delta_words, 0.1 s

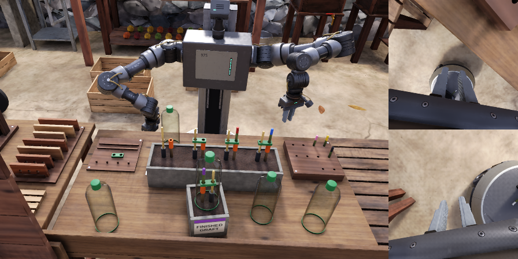R -243 1143 1353, -11 97 23, 57 -12 81, 23. L 454 842 1122, -1 100 0, -92 0 -40, 21. Base. Camera 1689, 1 63 77, 100 -2 0

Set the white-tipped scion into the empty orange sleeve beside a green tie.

R right 37 down 32 away 23 tipaway 3 cw 7 tipleft 2 L down 1 B500500500
